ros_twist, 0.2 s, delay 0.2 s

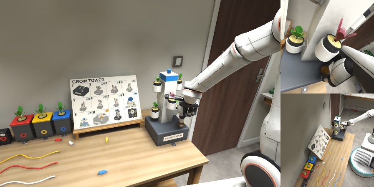R 554 8 117, 0 0 -100, 89 -45 0, 19, tips 21 39 177, 21 97 178, 9 64 99, -14 59 88, -31 58 79. Base. Camera -140 394 616, 90 -17 -39, -17 -98 3

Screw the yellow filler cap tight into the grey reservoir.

twist: {linear: {x: 0.003, y: -0.003, z: -0.004}, angular: {x: 0.00, y: 0.00, z: 0.00}}
gripper: {position: 0.015}
thumb: {thumb_x: -0.076, thumb_y: 0.037, thumb_z: 0.001}
index: {index_x: 0.074, index_y: -0.035, index_z: 0.000}
middle: {middle_x: 0.000, middle_y: 0.000, middle_z: 0.000}
ring: {ring_x: 0.000, ring_y: 0.000, ring_z: 0.000}
little: {little_x: 0.000, little_y: 0.000, little_z: 0.000}
cmd_vel: {linear: {x: 0.000, y: 0.000}, angular: {z: 0.00}}
